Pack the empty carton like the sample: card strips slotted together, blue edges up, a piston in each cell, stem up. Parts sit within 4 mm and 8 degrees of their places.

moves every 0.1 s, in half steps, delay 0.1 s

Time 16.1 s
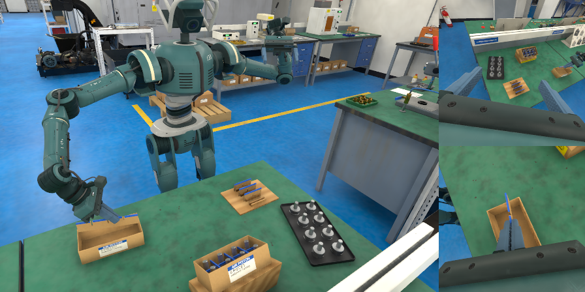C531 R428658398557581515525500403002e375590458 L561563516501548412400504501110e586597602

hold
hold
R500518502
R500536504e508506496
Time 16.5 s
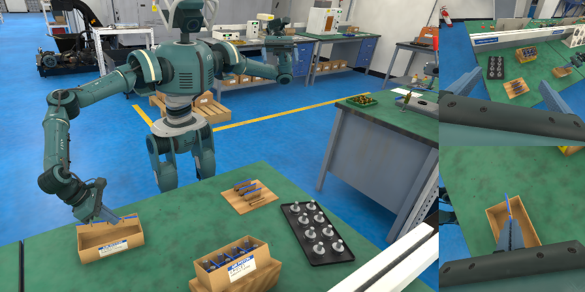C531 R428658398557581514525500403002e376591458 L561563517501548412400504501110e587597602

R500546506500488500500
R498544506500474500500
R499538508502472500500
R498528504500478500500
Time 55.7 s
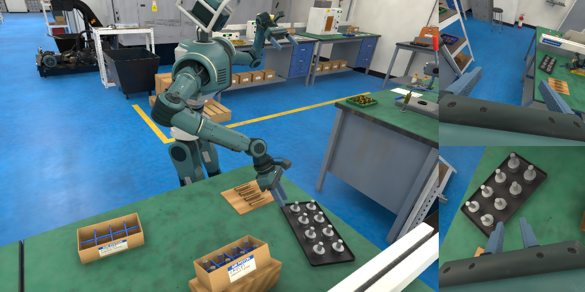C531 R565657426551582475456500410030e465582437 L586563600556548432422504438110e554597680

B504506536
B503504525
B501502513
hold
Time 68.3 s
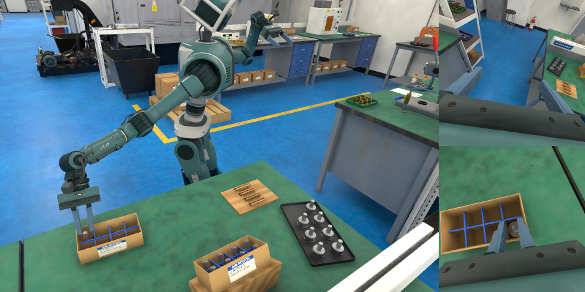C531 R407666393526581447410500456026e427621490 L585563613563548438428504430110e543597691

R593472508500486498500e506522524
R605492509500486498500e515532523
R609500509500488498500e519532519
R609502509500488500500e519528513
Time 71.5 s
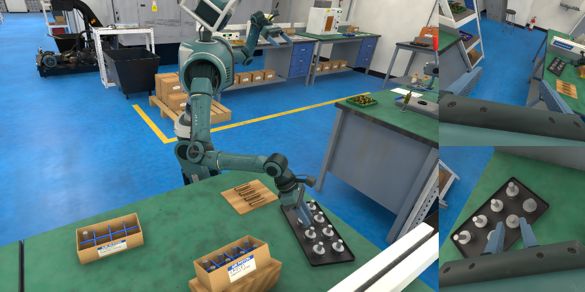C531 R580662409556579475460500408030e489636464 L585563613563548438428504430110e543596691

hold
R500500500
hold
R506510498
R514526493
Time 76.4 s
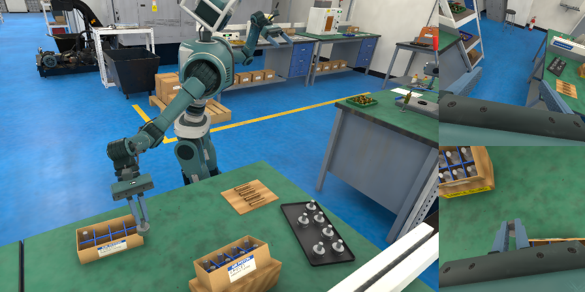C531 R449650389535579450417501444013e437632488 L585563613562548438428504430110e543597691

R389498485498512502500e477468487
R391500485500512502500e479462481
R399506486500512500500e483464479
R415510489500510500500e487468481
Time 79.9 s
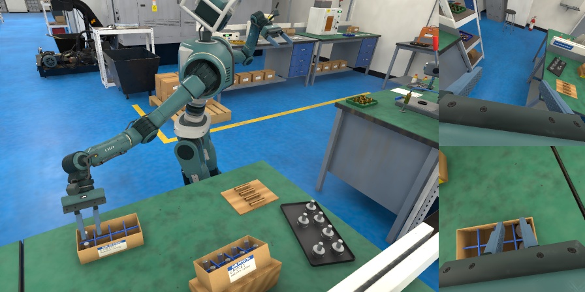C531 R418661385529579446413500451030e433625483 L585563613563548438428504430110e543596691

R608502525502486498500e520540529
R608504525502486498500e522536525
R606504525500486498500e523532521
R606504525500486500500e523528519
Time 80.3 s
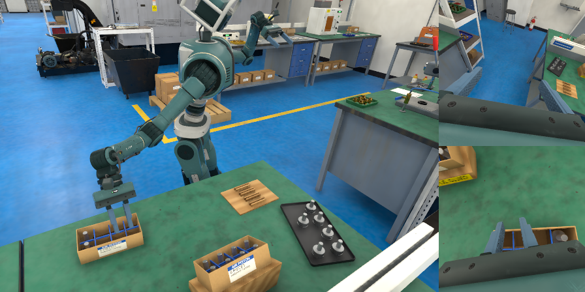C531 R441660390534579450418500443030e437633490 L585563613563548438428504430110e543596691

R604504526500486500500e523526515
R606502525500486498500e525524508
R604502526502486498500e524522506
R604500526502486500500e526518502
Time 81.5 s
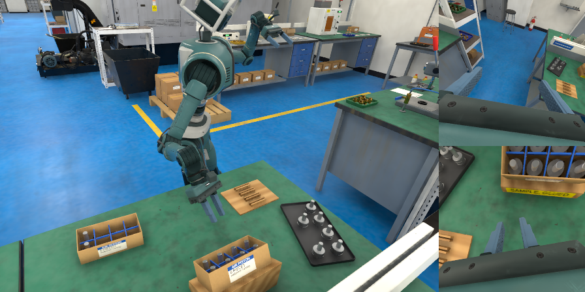C531 R510661407548580463439500420030e455646491 L585563613563548438428504430110e543597691

R602502526500486500500e541508479
R602502526500486498500
R602500526500486498500
R604500526500486500500
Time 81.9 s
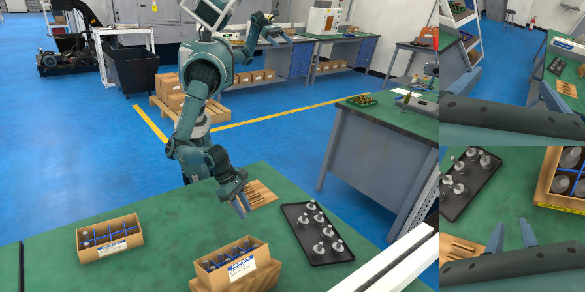C531 R532661413551580469448500415030e464648486 L585563613563548438428504430110e543597691

R604502526502488500500
R602502528502488500500e561500478
R602500528500486500500e563500482
R600500526500486500500e561496482
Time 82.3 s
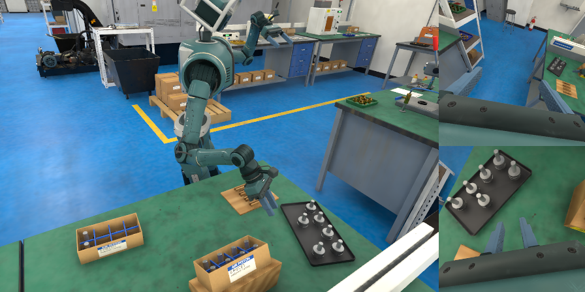C531 R555662418553581474457500410030e476648481 L585563613563548438428504430110e543596691

R588502523500488500500e555494484
R571502520500490498500
R551500513500494498500
R535498508500496500500
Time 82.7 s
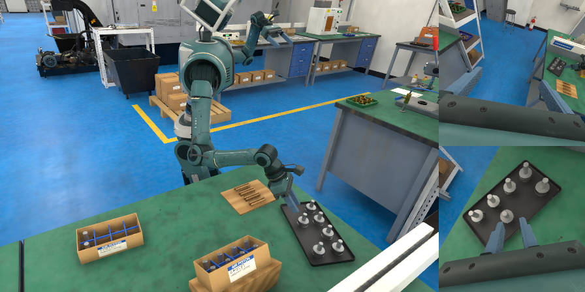C531 R575662423555581479465500406030e488646477 L585563613563548438428504430110e543597691

R518500505
hold
hold
hold
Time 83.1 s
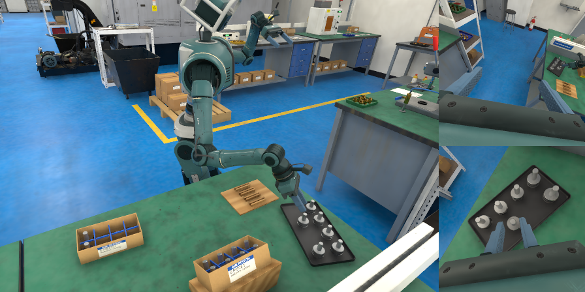C531 R580662424556581480467500406030e492646476 L585563613563548438428504430110e543597691

R508518497
R516534495
R518536495
R514532497
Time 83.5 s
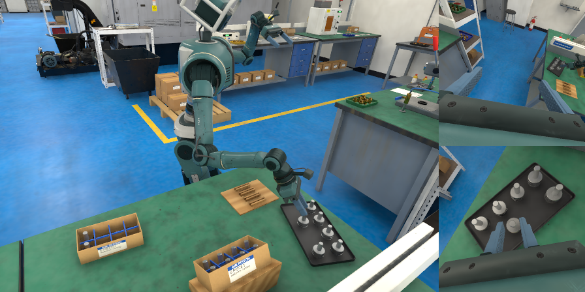C531 R582667424556581480467500406030e492646476 L585563613563548438428504430110e543597691

R506522498
R502512500
hold
R500502500
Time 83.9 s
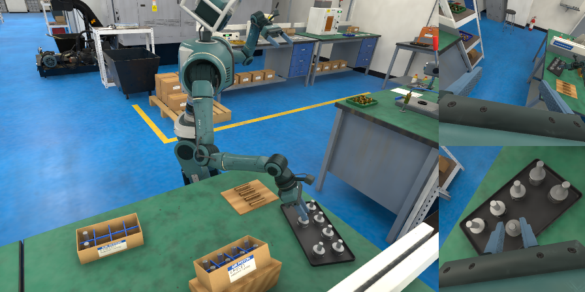C531 R583671423556581480467500406030e493646477 L585563613563548438428504430110e543597691

R500500500500500500470
hold
hold
hold
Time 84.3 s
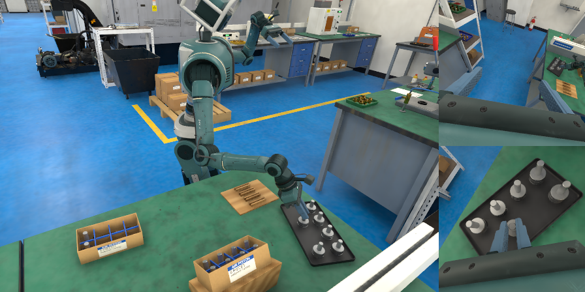C531 R583671423556581480467500406014e493646477 L585563613563548438428504430110e543597691

hold
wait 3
R500482498e506500500
R498462498e506496496
R486436497500506500500e491486477
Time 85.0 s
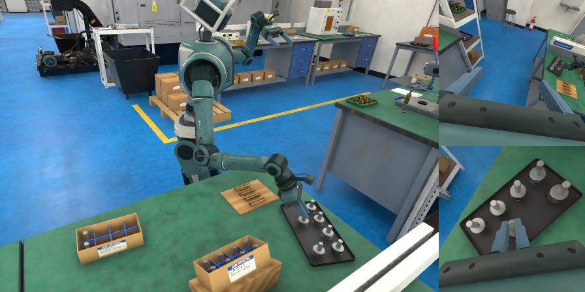C531 R583670423556581480467500406013e494646477 L585563613563548438428504430110e543597691

R470418494500512500500e474480466
R441426492500516500500
R417448487502516500500
R403472484502516500500
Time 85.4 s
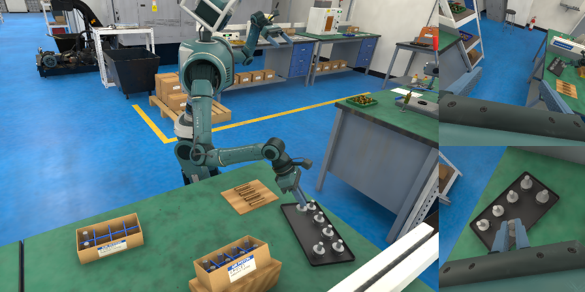C531 R578656422555580476461499408013e489643472 L585563613563548438428504430110e543597691

R395488481500514500500
R391498483500514500500e436512532
R391502483500514500500e442512536
R393502483500514502500e444508536
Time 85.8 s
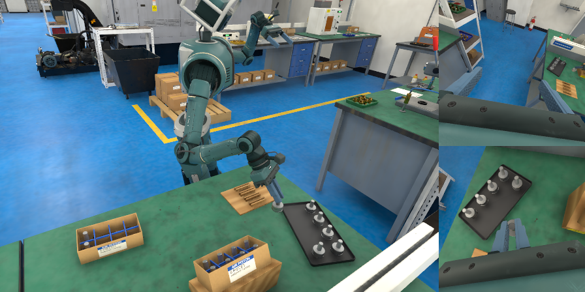C531 R553650419552580470449500414013e475645476 L585563613562548438428504430110e543597691

R393502481500514502500e446504535
R391502481500512500500e448502535
R391502483500512500500e450500535
R393500483500514502500e454498533
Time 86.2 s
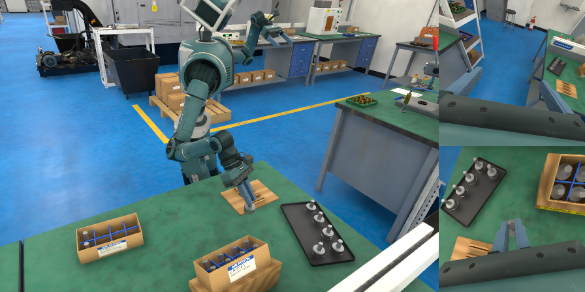C531 R530650415549580465441501419013e463646484 L585563613563548438428504430110e543597691

R393500483500514502500e458496533
R393502483500514502500e460494533
R393502483500514502500e464492528
R393500483500514500500e466492526
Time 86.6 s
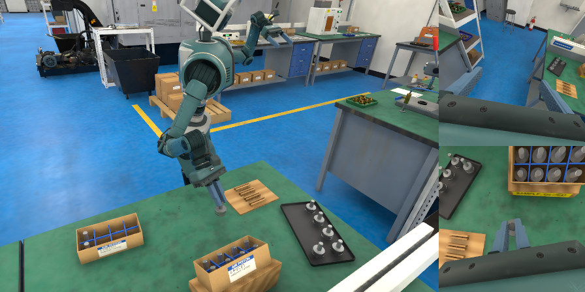C531 R506650411544580460433500426013e453645491 L585563613562548438428504430110e543596691

R393500483500514500500e467490522
R393500483500514502500e469488520
R393500483500512502500e471486516
R393500485500512500500e471486514
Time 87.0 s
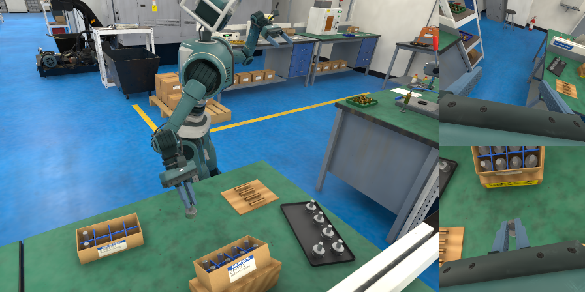C531 R482650408540580456426500433013e446643496 L585563613563548438428504430110e543596691

R393500485500514500500e473484510
R393500483500514502500e472482506
R393500483500514502500e474480502
R393498485498514500500e474478500
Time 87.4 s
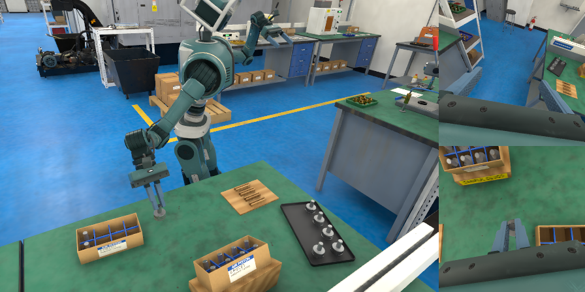C531 R458651404536581453420500440013e440639498 L585563613563548438428504430110e543597691

R393498485498514500500e474476496
R391500485500514502500e475474490
R393502485500512502500e475472486
R405506486500512502500e479474487
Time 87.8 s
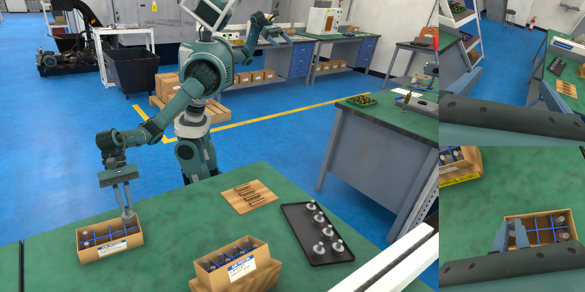C531 R434650401531580449414500449013e434634497 L585563613562548438428504430110e543597691

R421510489500510502500e485478487
R449516493500506502500
R476518496500504500500
R494512498
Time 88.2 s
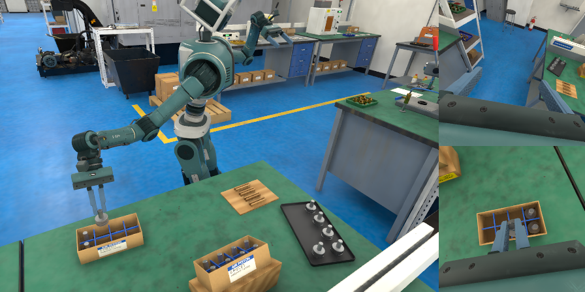C531 R417653398527580447411500455013e431629494 L585563613562548438428504430110e543597691

hold
hold
R500500500
R500502500
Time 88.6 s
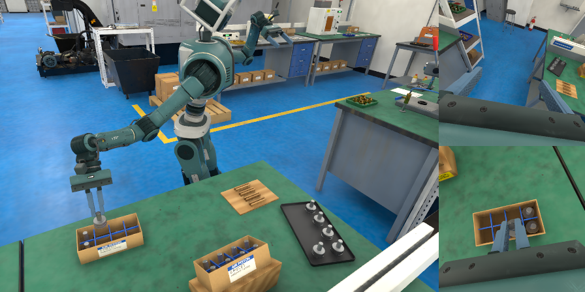C531 R416654398526580447410500456013e431629494 L585563613563548438428504430110e543597691

R498512500
R496522500
R498520500
R500514502
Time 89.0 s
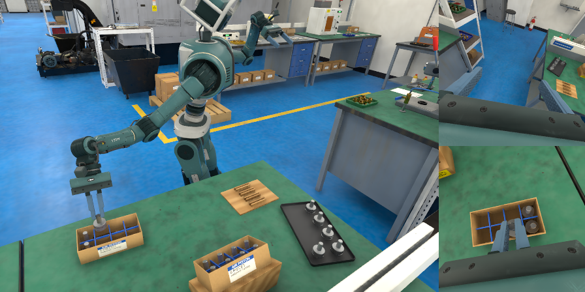C531 R416658398527580447410500456013e431630494 L585563613563548438428504430110e543597691

R498518502
R498526502
R498532502
R500536502
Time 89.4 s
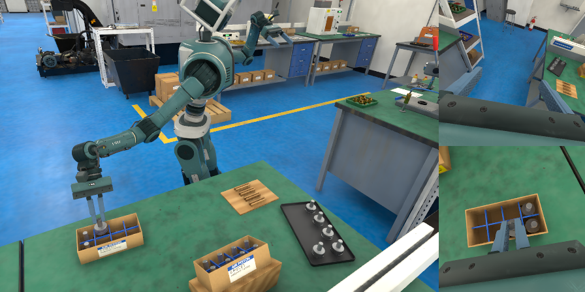C531 R416662399527580447410500456013e432631495 L585563613563548438428504430110e543596691

R500536500e514514499
R500534500
R500524500
R500512500
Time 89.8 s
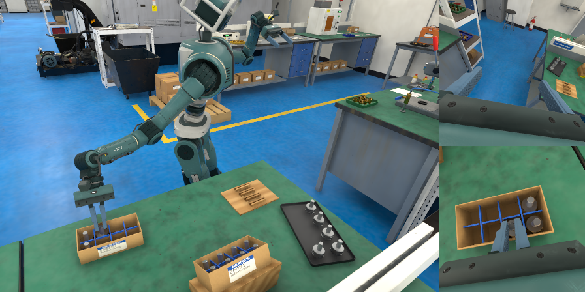C531 R416670399527580447410500456013e434633495 L585563613563548438428504430110e543597691

R500504500
hold
R500500500
hold
R500500500500500500515
R500500500500500500505
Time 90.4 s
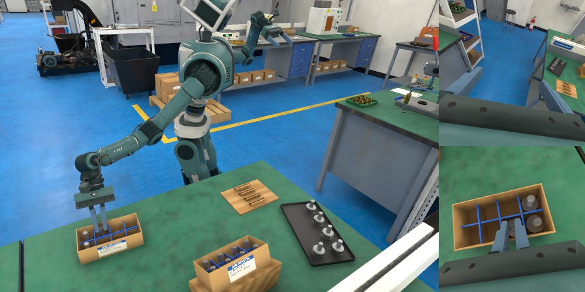C531 R416671399527580447410500456013e435634495 L585563613563548438428504430110e543597691

hold
hold
R500496500
R500478500
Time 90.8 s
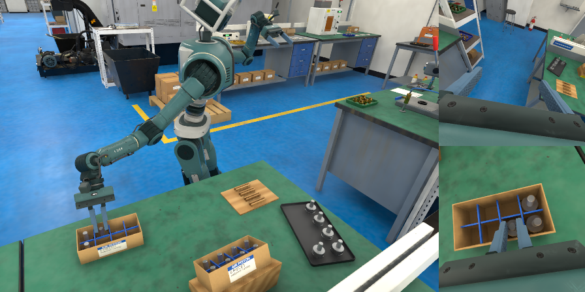C531 R416671399527580447410500456018e435634495 L585563613563548438428504430110e543597691

R506460502500498500512
R536452504500494500500
R570452504500490500500e508512507
R594472504500486500500e520522507
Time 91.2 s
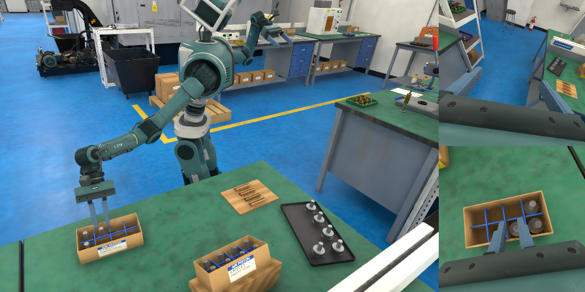C531 R419664399527580447411500454026e433632496 L585563613563548438428504430110e543597691

R606492503500486498500e529528508
R611500505498488498500e531528508
R613502505498488498500e530526506
R613502505500488498500e530524500
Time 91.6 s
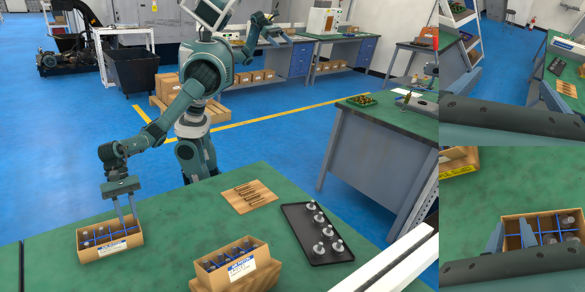C531 R441660400532580450416500446030e439638498 L585563613563548438428504430110e543596691

R611502505500488500500e530520496
R611502505500486500500e532518494
R611502505500486498500e533518490
R611500505500488498500e533516488
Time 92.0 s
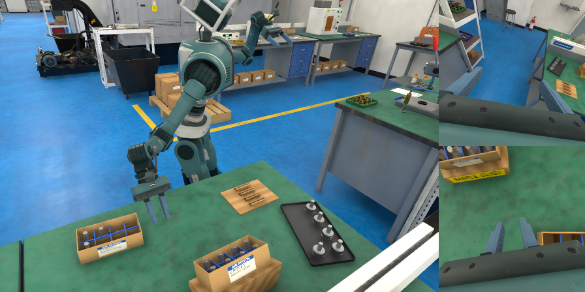C531 R466660401537580453422499438030e446643498 L585563613563548438428504430110e543596691

R611500507500488498500e533514484
R611502507500488498500e535514482
R611502505500488498500e537512480
R611500505500488498500e541508475
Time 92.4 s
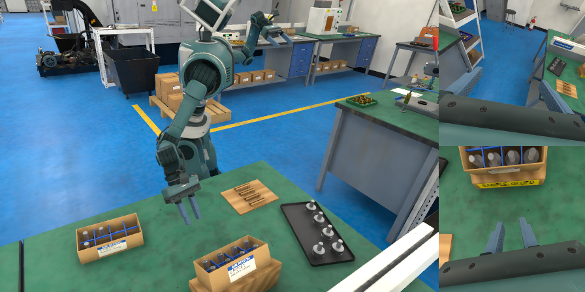C531 R490661402542580456427500431030e453646494 L585563613563548438428504430110e543597691

R611500505500488500500e542508473
R610500503500488500500e544506471
R610502503500488498500e546502469
R610502499500488498500e548500467
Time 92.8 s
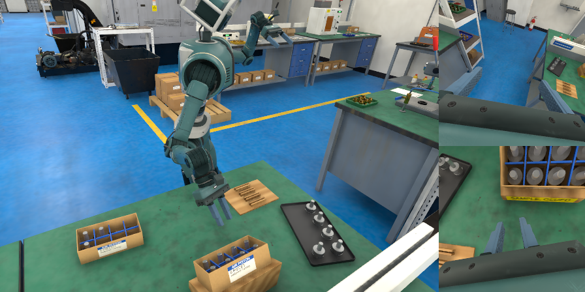C531 R512661403545580460433500426030e463648488 L585563613563548438428504430110e543597691

R610502495498488500500e552496463
R610502493498488500500e556492462
R608502491500488498500e560488462
R607502487500486498500e564484460
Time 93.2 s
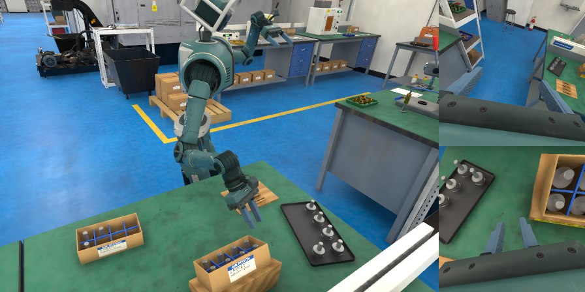C531 R537661402548579463440500420030e474647480 L585563613563548438428504430110e543596691

R609502485500486498500e568480460
R609502481500488498500e568472460
R607504479500488500500e555460450
R595504480500490500500e551458455
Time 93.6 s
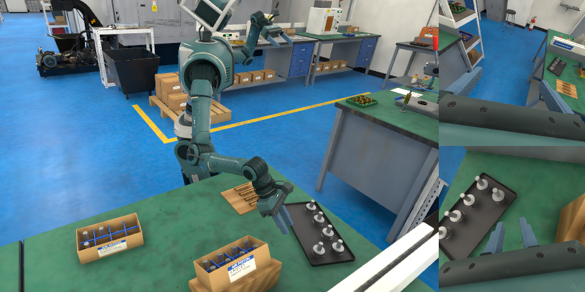C531 R564662398553579469449500414030e489642471 L585563613563548438428504430110e543596691

R579502483500492498500e556466472
R559500488500492498500
R536502494
R516502497
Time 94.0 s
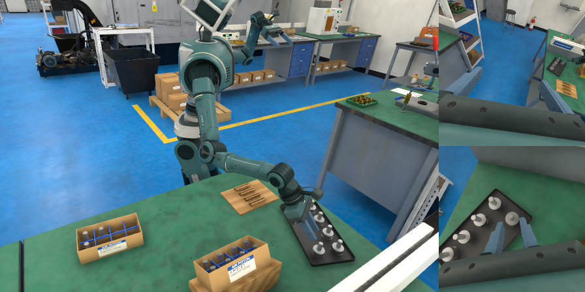C531 R581662395555579473455500411030e501634463 L585563613563548438428504430110e543596691

hold
hold
hold
R510514495e502494494
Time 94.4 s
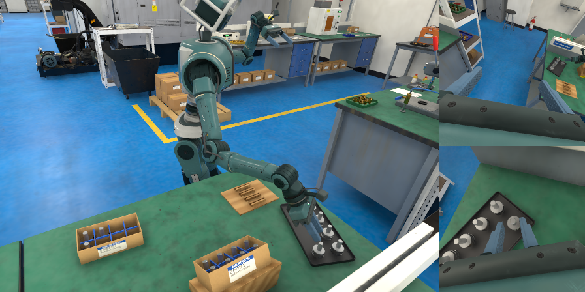C531 R583663394555579473456500410030e502633463 L585563613563548438428504430110e543596691

R519528491e505488488
R517532491e510490493
R512530493
R508522497
